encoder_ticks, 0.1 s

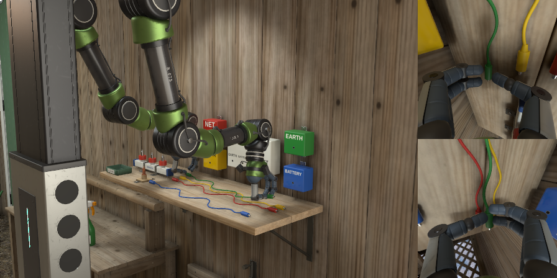R joints -4 7 87 -8 -109 -5, 538 -214 39, 42 -5 -91, 90 17 41, 3, tips 0 -8 125, 12 10 130, -12 14 131. L joints 8 23 62 -11 -99 -16, 620 316 19, 40 4 -92, -90 18 -39, 13, tips 0 15 128, 12 -15 130, -12 -15 130. Torso joints 831. Base. Camera -603 -1251 499, 64 75 -17, 76 -65 -1
2004,2125,3041,1961,805,1996,3,0,-8,125,12,10,130,-12,14,131,2142,2306,2754,1927,921,1861,13,0,15,128,12,-15,130,-12,-15,130,831,0,0,2048

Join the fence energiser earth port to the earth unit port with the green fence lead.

2004,2124,3041,1961,805,1996,0,0,8,113,12,-6,120,-12,-5,119,2141,2327,2696,1931,951,1855,15,0,17,130,12,-16,130,-12,-16,130,831,0,0,2048
